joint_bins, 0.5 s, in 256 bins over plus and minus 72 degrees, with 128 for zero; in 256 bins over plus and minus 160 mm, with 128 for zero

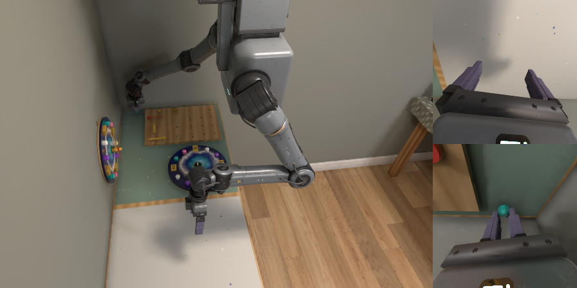R joints 26 34 -20 46 -34 -55 112, 512 -547 26, 9 -34 -94, 97 26 0, 21. L joints -37 10 6 135 11 -93 -6, 246 348 171, 9 18 -98, -8 98 18, 94. Torso joints 774. Base. Camera 296 986 1233, -13 -69 -71, -99 15 3

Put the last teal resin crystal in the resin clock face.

112 128 150 163 102 104 150 0 128 128 128 128 128 128 128 255 128 128 128 128
